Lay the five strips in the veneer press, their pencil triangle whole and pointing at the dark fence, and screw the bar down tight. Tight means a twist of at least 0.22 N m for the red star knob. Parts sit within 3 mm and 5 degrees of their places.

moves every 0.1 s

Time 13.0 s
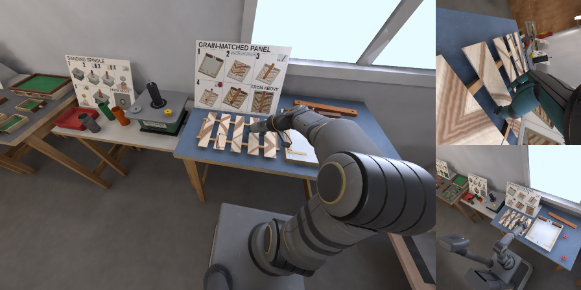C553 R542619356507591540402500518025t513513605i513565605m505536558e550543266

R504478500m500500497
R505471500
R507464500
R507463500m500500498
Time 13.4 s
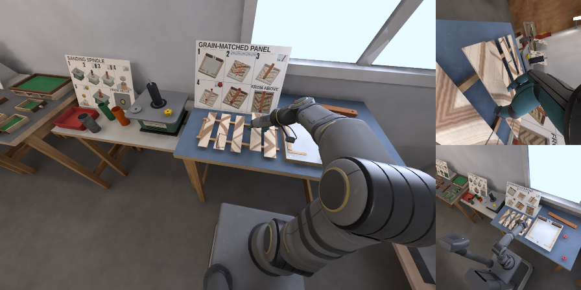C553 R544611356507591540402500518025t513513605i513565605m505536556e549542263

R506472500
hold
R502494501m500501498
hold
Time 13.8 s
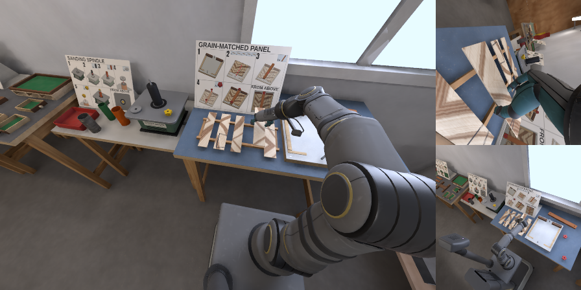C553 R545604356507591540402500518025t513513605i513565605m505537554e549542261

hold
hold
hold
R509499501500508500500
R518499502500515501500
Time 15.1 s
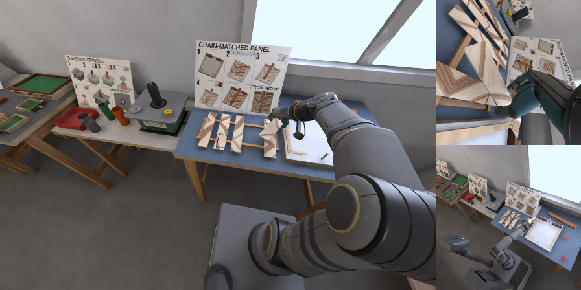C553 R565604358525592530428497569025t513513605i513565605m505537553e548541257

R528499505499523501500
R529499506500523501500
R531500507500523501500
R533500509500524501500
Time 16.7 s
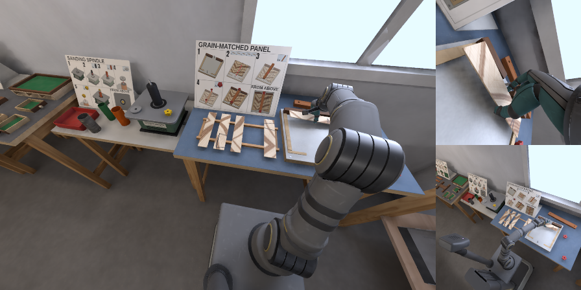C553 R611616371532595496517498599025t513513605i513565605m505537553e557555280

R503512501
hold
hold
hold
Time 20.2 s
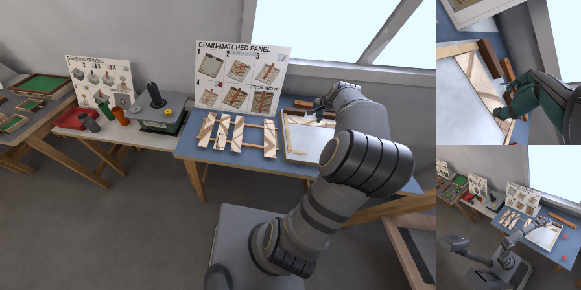C553 R611612370534594499507498600031t513509605i513569606m506537562e558554277

R457479487501483499500
R443490486500485499500
R436496485500486499500
R432499485500487499500
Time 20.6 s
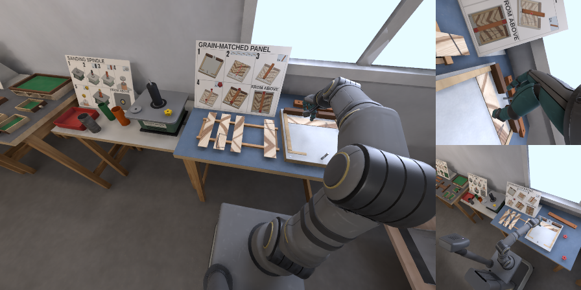C553 R594599367535594507489497599034t513507605i513571606m505537563e553543267

R431500484500487499500
R431500484500486499500
R432501484500485499500
R434501485500484499500
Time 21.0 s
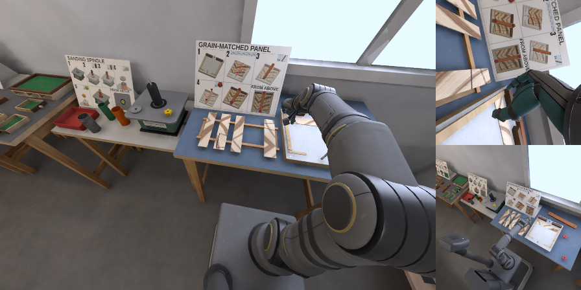C553 R572599362535593513473497596034t513507605i513571606m505537563e547541257

R435501485500484499500
R435500485500482499500
R436500485500481499500
R437500486500480500500
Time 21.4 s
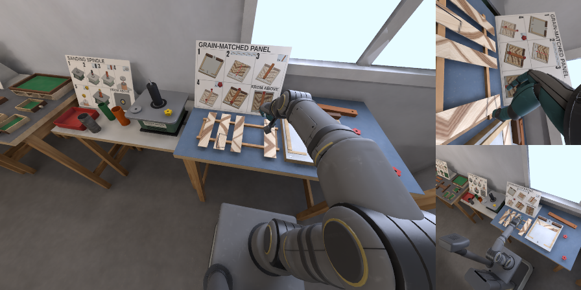C553 R550599357533592520455497589034t513507605i513571606m505537563e544541249

R438501486500479500500
R440501486500478500500
R440501486500476499500
R441500486500476499500
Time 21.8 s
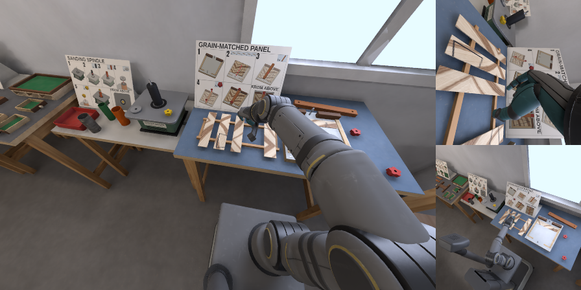C553 R532600353529592527437497577034t513507605i513571606m505537563e545542245

R441500487500475499500
R442500487500475499500
R443501487500475499500
R445502487500475500500
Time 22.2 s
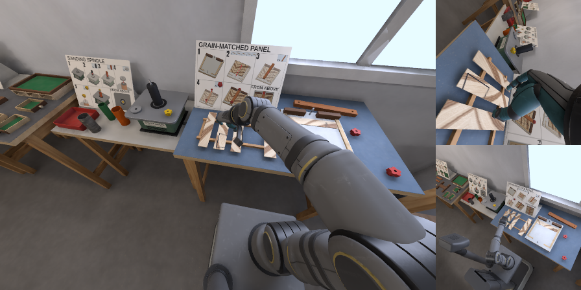C553 R510600348521591535416499554034t513507605i513571606m505537563e546542246

R447505488500476500500
R453511490500479500500
R460518491500481499500
R469526493500484500500
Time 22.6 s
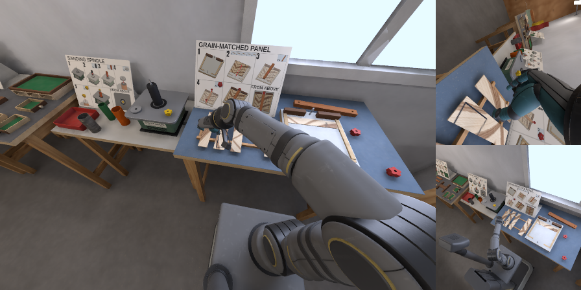C553 R493603345513591539405500531034t513507605i513571606m505537563e546541252

R477531495500486500500
R486529497500491500500
R494522498
R499513499
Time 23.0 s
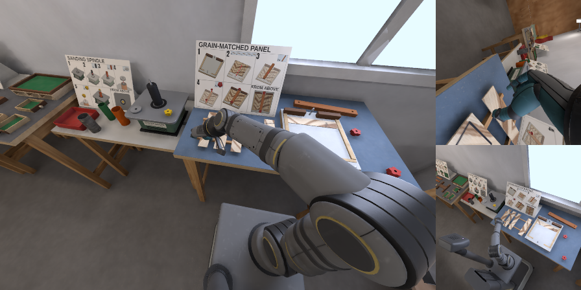C553 R484615345508591541402500520034t513507605i513571606m505537563e541544259

hold
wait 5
R501499501
hold
hold
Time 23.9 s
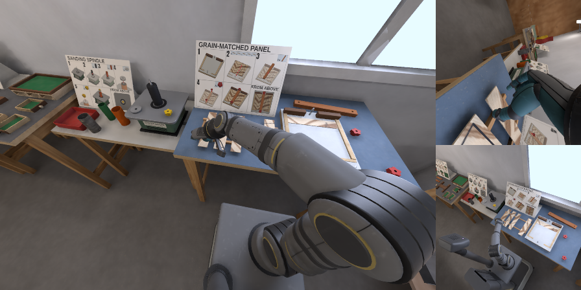C553 R484617345508591541402500520034t513507605i513571606m505537563e541544259

hold
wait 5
R501506500
R501512500
R501516500
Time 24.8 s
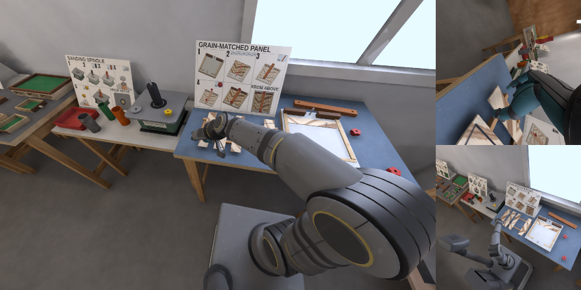C553 R487616343508591541402500519034t513507605i513571606m505537563e544542258

R501515500
R501510500
R501506500
hold
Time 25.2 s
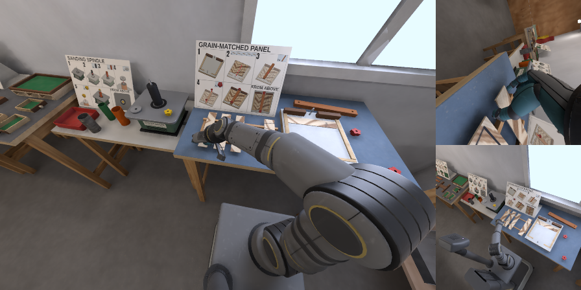C553 R484622345508591541402500520034t513507605i513571606m505537563e540545261

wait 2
Rt500503500i500498500
Rt500502500i500499500
Rt500505500i500496500m500500498
Rt499500500i500501500m500500499
Rt500504500i500496500m500500499
Rt500501500i500499500m500500501
Rt500503500i500496500m500499500
Rt500501500m500500501
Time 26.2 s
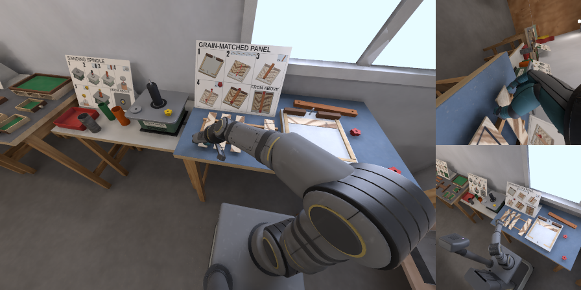C553 R484623345508591541402500520026t513512605i513566606m505536562e540545261

hold
Rt500505499i500495499m500500499
Rt500502500i500497500m500500501
Rm499500500
Rt500503500i500496500m500500499
Rm500500497
Rt500505499i500495499
Ri500495499m500500497
R501498500t500505499
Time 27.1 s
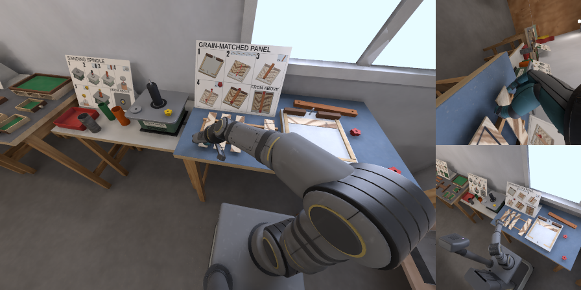C553 R484623345508591541402500520023t513514604i512563605m505536559e540545261

R501491501m500500498
R501480502
R502467505501500500500
R502455508502500500500
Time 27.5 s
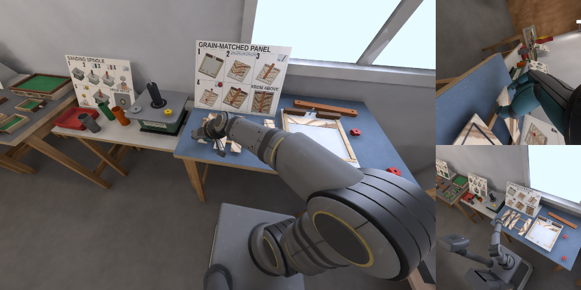C553 R484616346508591541402500520023t513514604i512563605m505536558e540544260

R504447514503500499500
R505443521505500499500
R507442528506500499500
R508442534507500499500
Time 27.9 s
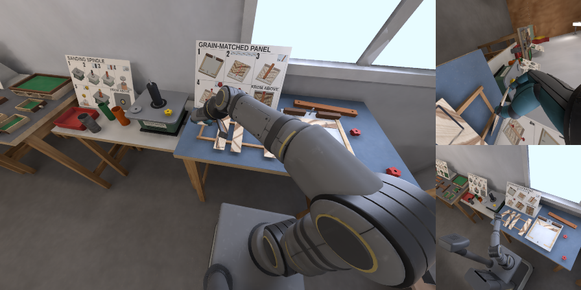C553 R488594351508588546402500518023t513514604i512563605m505536558e544541257

R509445541508501498500
R510448546508501498500
R511453549509500498500
R511455549509500499500
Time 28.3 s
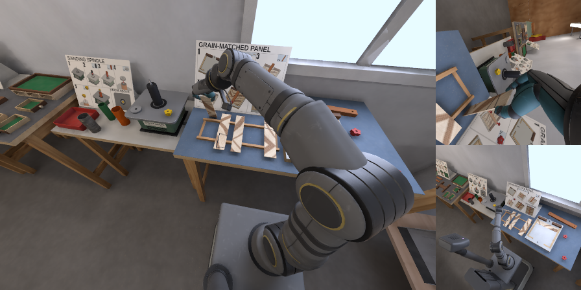C553 R488580368511584554402500520023t513514604i512563605m505536558e540545267

R509454541509500499500
R507453531508500499500
R505464518506500499500
hold
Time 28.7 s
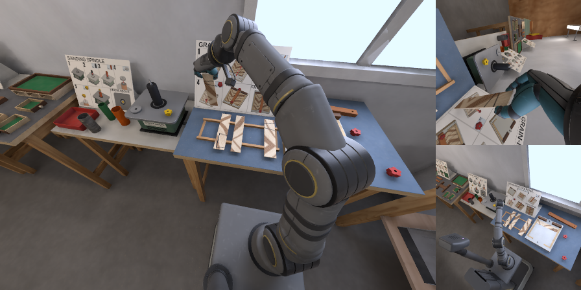C553 R492568375512579560402500519023t513514604i512563605m505536558e540549274

R502492503
hold
hold
hold
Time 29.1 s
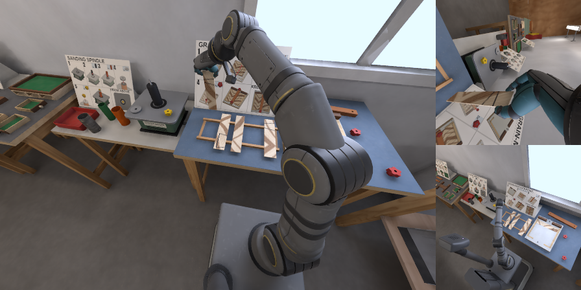C553 R491565378512579561402500520023t513514604i512563605m505536558e538548277

R504500500
R508500499500501501500
R515499498499504502500
R521499498498507504500
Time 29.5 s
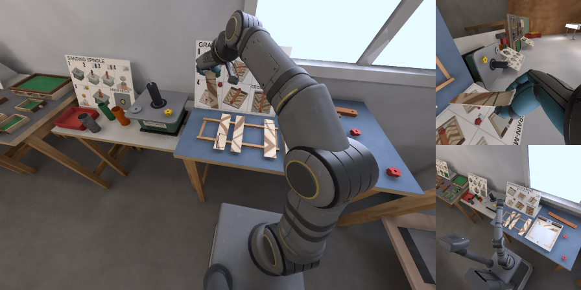C553 R493565378512579560402499521023t513514604i512563605m505536558e538548275

R528499497496512506500
R534499497495517508500
R540499496494520509500
R545499495493521510500
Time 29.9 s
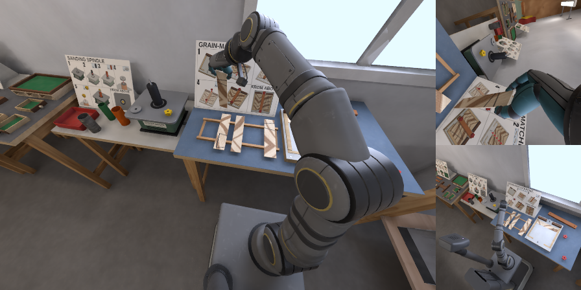C553 R507562374515583553408492539023t513514604i512563605m505536558e544543269

R548499495493522510500
R550500495492522510500
R550500495492522510500
R550500495493521510500
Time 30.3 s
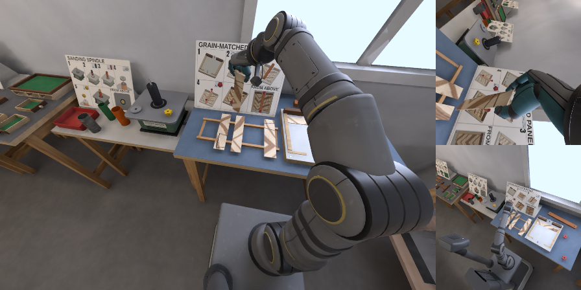C553 R523563372517589541422487561023t513514604i512563605m505536558e546542264

R550499495493521510500
R549499495493521510500
R550500495493522510500
R550500495493522510500
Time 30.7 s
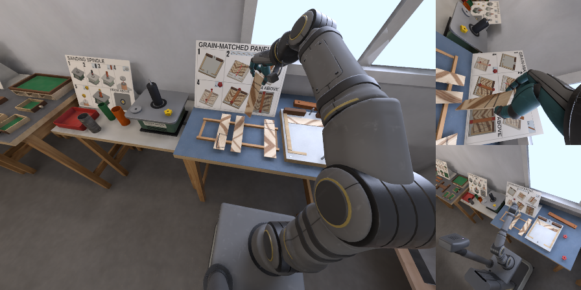C553 R539563370515594530441484579023t513514604i512563605m505536558e547542262

R550500495493521510500
R550499495493521510500
R550500495493521510500
R551500495493522510500
